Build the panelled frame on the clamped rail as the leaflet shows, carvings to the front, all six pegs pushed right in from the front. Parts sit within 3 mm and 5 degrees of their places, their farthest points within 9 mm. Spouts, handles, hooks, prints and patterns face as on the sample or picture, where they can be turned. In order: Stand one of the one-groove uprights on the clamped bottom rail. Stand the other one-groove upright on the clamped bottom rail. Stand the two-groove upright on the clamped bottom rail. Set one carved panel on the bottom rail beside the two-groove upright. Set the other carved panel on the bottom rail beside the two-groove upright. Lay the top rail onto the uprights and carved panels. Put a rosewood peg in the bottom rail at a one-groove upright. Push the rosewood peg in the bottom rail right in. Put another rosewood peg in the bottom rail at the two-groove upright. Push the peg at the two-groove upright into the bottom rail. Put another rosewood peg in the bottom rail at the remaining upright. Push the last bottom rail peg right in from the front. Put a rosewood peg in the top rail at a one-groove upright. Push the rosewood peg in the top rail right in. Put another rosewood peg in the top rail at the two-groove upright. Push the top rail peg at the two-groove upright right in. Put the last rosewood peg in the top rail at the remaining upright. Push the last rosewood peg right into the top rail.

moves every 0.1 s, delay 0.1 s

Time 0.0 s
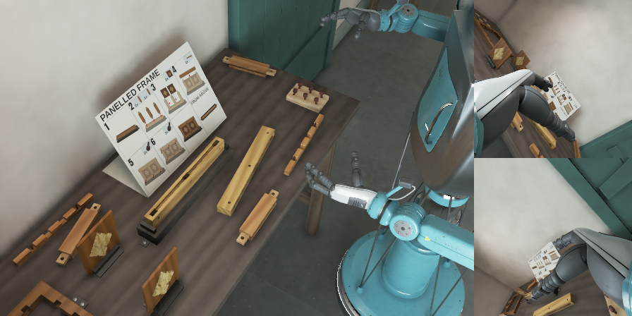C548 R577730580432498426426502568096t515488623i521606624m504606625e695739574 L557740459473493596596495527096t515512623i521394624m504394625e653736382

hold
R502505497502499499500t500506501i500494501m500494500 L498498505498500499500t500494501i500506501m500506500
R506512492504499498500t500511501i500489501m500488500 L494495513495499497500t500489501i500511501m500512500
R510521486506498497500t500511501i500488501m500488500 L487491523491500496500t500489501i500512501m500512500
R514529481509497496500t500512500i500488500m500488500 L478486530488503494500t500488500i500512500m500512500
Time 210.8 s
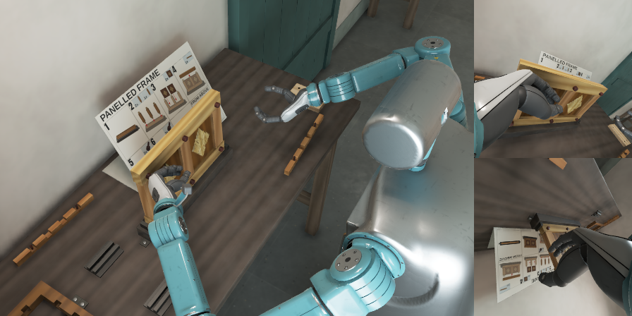C548 R520758533416504555458561432049t515515624i524579625m506579625e636731545 L466751461550538578585496447012t515465624i521441625m504435626e491750346

L498476522496501503500t500515500i500485500m500491500
L494475524496501503500m500495500
L490472525497500504500m501492500
L485472528497501505500m501486501
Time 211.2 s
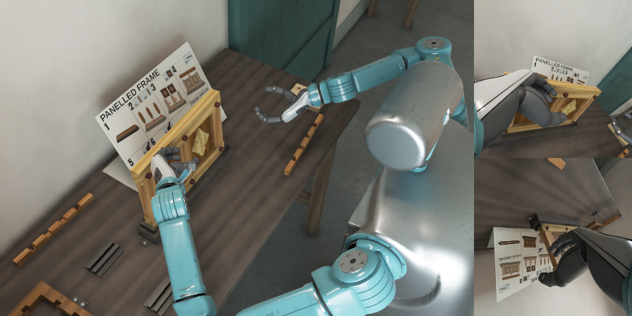C548 R521758532416503555458561432049t515515624i524579625m506579625e636731545 L468742468550544575584496446040t515483624i521423625m503432625e487746354

L487480528495502504500
L488484523494501506500m500499500
L487494521492500507500m500502500
L489508519492500506500
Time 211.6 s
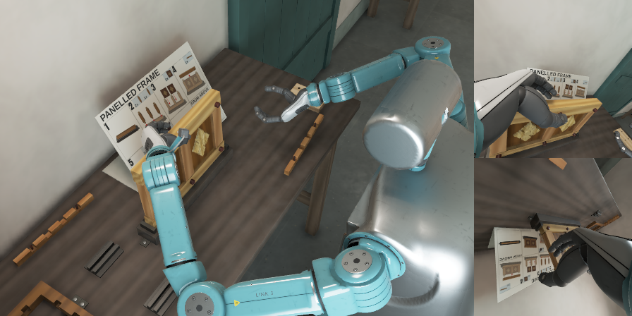C548 R520758533416504555458561432049t515515624i524579625m506579625e636731545 L462732479547552571584498446049t515484624i521422625m504419625e483739369

L493518514494500505500e499496513
L497523506
L499524501
L502520498
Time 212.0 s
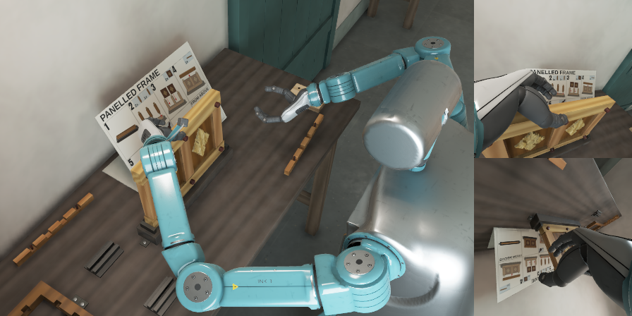C548 R520758533416504555458560432049t515515624i524579625m506579625e636731545 L458739485543561566584499446048t515485624i521422625m504421625e483737376

L506514496
L507507495
L507503495
L508500496
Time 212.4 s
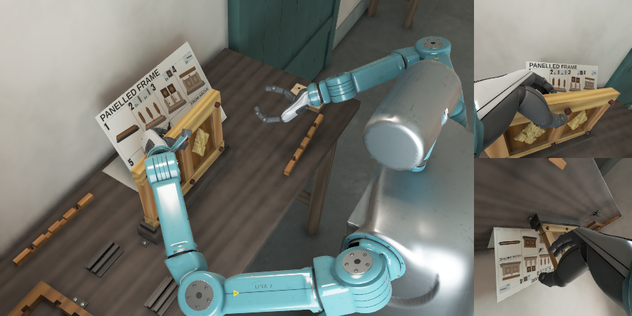C548 R520758533416504555458560432049t515515624i524579625m506579625e636731545 L460745483543561566584500446048t515485624i521422625m504421625e483741373

L507500496
L501500499
L496500502i500501500
L494500504
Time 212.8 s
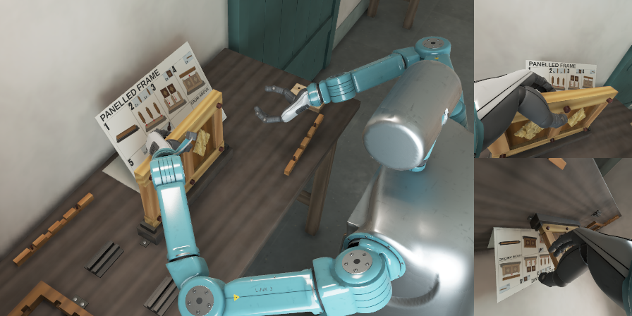C548 R520758533416504555458561432049t515515624i524579625m506579625e636731545 L462745482543561566584500446049t515485624i521421625m504421625e484741371

L494500504
hold
hold
hold
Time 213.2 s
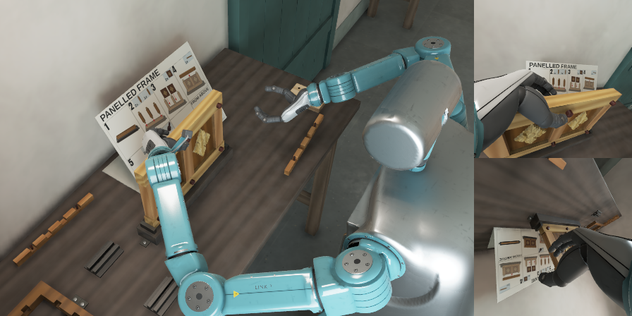C548 R520758533416504555458560432049t515515624i524579625m506579625e636731545 L460745483543561566584500446048t515485624i521422625m504421625e483741373

L500490500
L500480500t500501500i500499500m500499500
L500473500
L501472497
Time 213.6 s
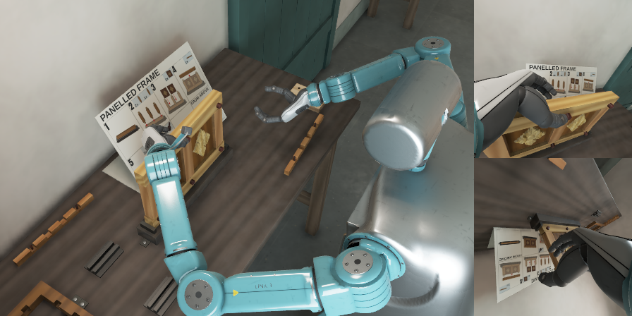C548 R520758533416504555458560432049t515515624i524579625m506579625e636731545 L460741483543561566584500446048t515485624i521422625m504421625e483739374

L504475485
L507482471e499492473
L510493459e502497459
L512502453
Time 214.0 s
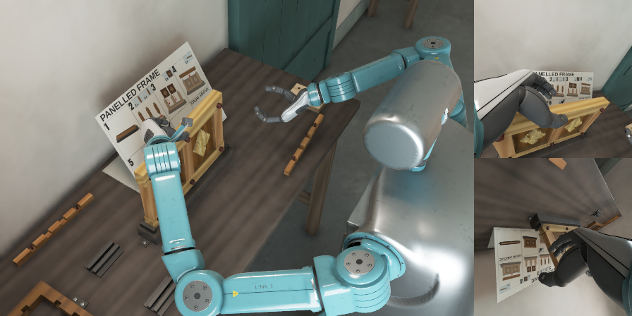C548 R520758533416504555458560432049t515515624i524579625m506579625e636731545 L462731477543561566584500446050t515485624i521421625m504420625e482735369

L514506451
L514505450
L513503452
L512501456
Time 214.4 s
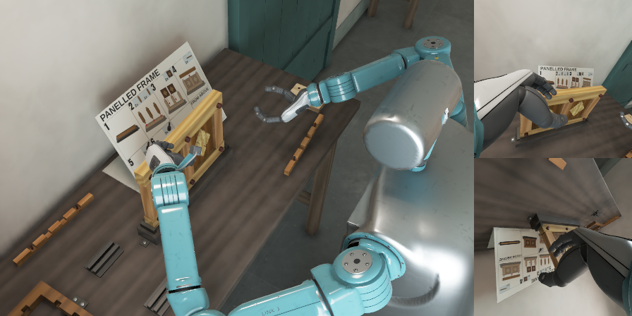C548 R520758533416504555458560432049t515515624i524579625m506579625e636731545 L467732457542561567584500446050t515485624i521421625m504420625e486735348

L510500465
L507500476
L503500488
hold
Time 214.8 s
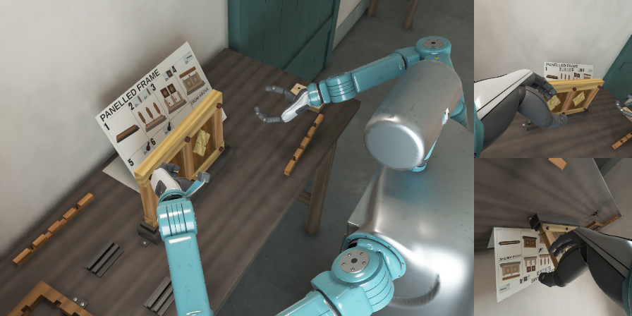C548 R520758533416504555458560432049t515515624i524579625m506579625e636731545 L471733442543561566584500446050t515485624i521421625m504420625e492733332

L500500500
hold
L500500502
L501501511
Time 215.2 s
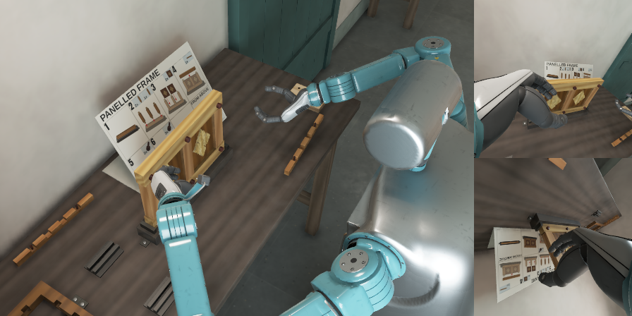C548 R520758533416504555458560432049t515515624i524579625m506579625e636731545 L471733441543561566584500446050t515485624i521421625m504420625e493733332

L502501522
L503501535
L504501545
L505500551
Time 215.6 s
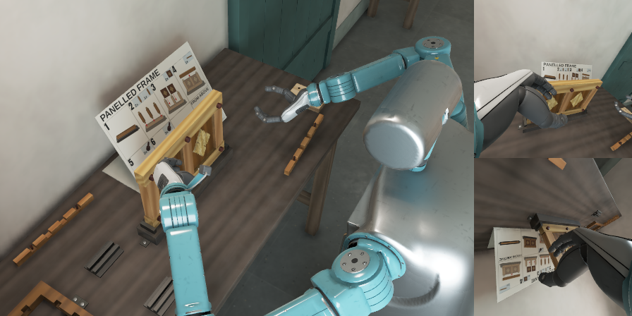C548 R520758533416504555458561432049t515515624i524579625m506579625e636731545 L472733449543561566584500446050t515485624i521421625m504420625e489735340

L506499553e486501549
L506497553500500501500
L505495552
L505494552
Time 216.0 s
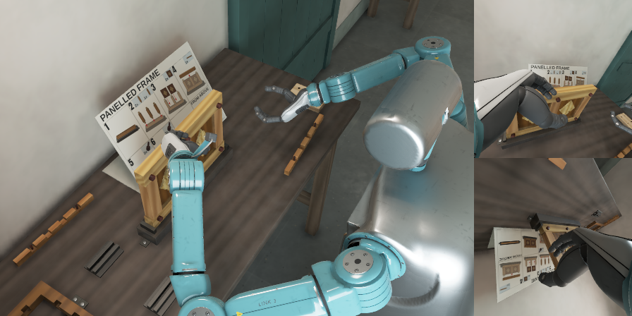C548 R520758533416504555458561432049t515515624i524579625m506579625e636731545 L475732471543562566584500445050t515485624i521421625m504420625e483736361

L505494553
L505494553
L505496552
L505502549e509492544
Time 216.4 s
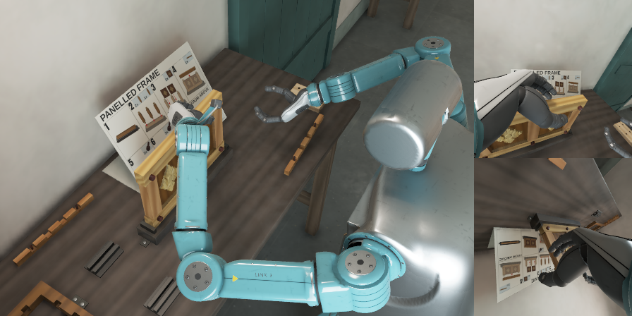C548 R520758533416504555458561432049t515515624i524579625m506579625e636731545 L477730494544562565584499445050t515485624i521421625m504420625e483734383

L504511544e510496537
L502519528
L501525512
L499527502
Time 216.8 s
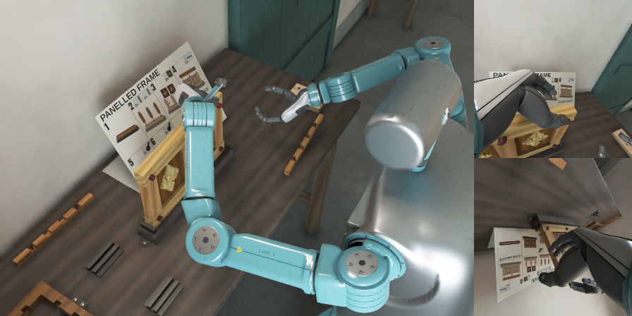C548 R520758533416504555458560432049t515515624i524579625m506579625e636731545 L479734511543562565584500445050t515485624i521421625m504420625e487732399

L500525499
L503519498
L506512496
L507506495
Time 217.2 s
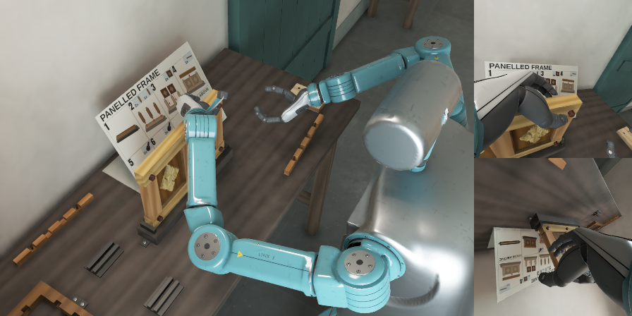C548 R520758533416504555458560432049t515515624i524579625m506579625e636731545 L480744512543562566584500445050t515485624i521421625m504420625e488738397

L506502496
L501500499
L495500503
L493499504
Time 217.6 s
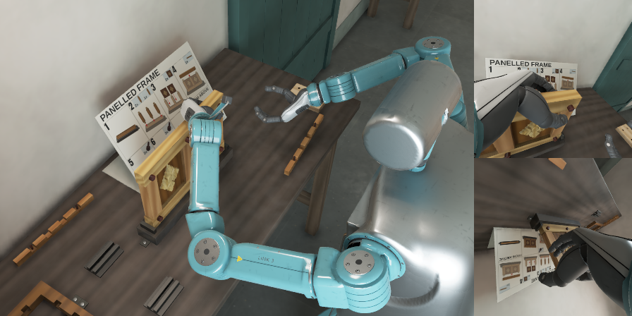C548 R520758533416504555458560432049t515515624i524579625m506579625e636731545 L482745510543562566584500446050t515485624i521421625m504420625e488740396

L494500504
hold
L499500501
hold
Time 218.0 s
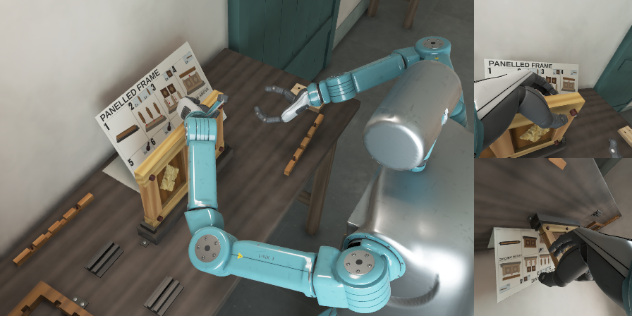C548 R520758533416504555458561432049t515515624i524579625m506579625e636731545 L479745512543562566584500445050t515485624i521421625m504420625e488739397

hold
L500490500
L500481500
L500474500
L501473498e497483501
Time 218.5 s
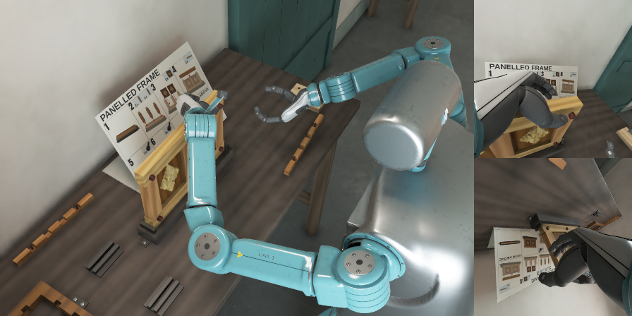C548 R520758533416504555458560432049t515515624i524579625m506579625e636731545 L479741512543561566584500445050t515485624i521421625m504420625e488737398

L505474488e494486491
L510480476e492493480
L516490465e491503469
L520499458e492508461
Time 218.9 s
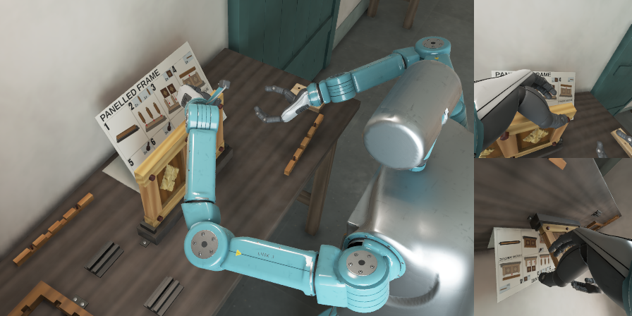C548 R520758533416504555458560432049t515515624i524579625m506579625e636731545 L481731507543562566584500446050t515485624i521421625m504420625e485732395

L521503454
L521502454
L520501457
L519499461
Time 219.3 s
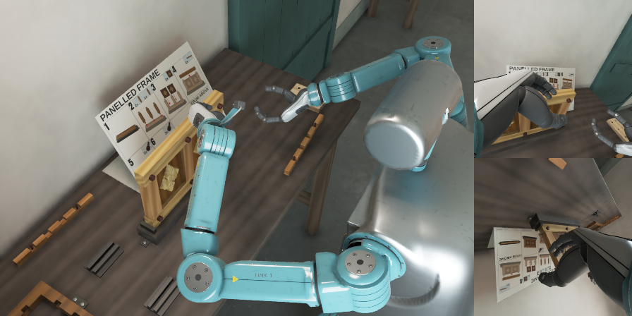C548 R520758533416504555458560432049t515515624i524579625m506579625e636731545 L490731488542562567584501446050t515485624i521421625m504420625e483736378

L515499469
L510499478
L505499489
hold
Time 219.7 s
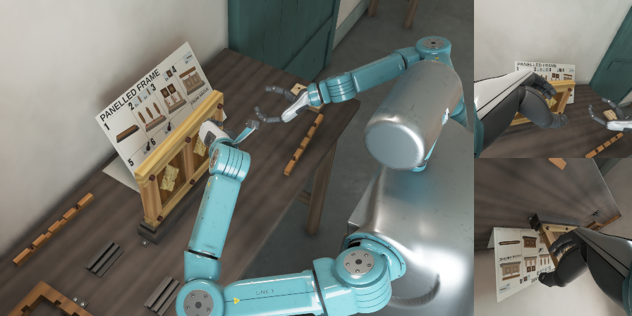C548 R520758533416504555458560432049t515515624i524579625m506579625e636731545 L496730475542562566584500446050t515485624i521421625m504420625e483736366

hold
hold
hold
hold
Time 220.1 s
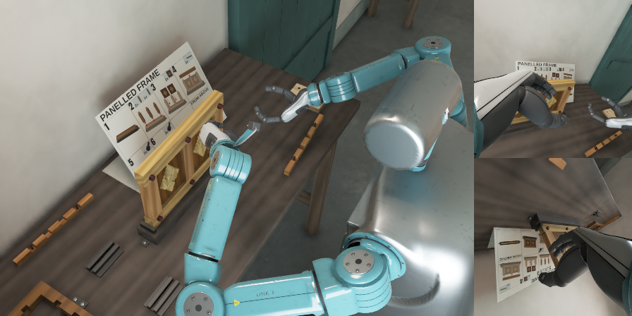C548 R520758533416504555458560432049t515515624i524579625m506579625e636731545 L496730474543562566584500446050t515485624i521421625m504420625e483736365

hold
hold
hold
hold
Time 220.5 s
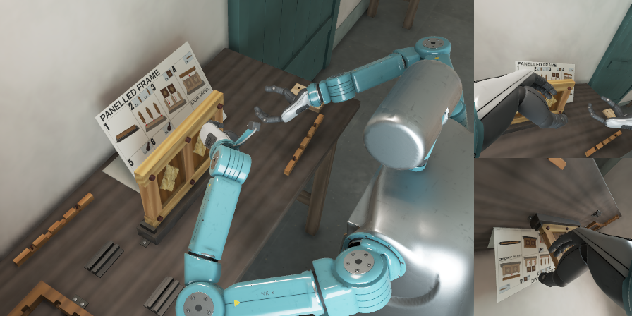C548 R520758533416504555458560432049t515515624i524579625m506579625e636731545 L496730474543562566584500445050t515485624i521421625m504420625e483736365

hold
hold
hold
hold
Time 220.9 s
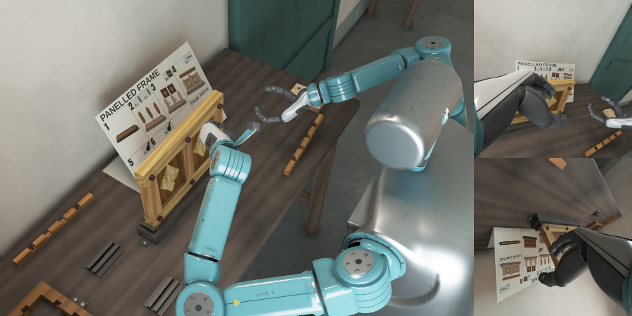C548 R520758533416504555458560432049t515515624i524579625m506579625e636731545 L496730474543562566584500445050t515485624i521421625m504420625e483736365

done
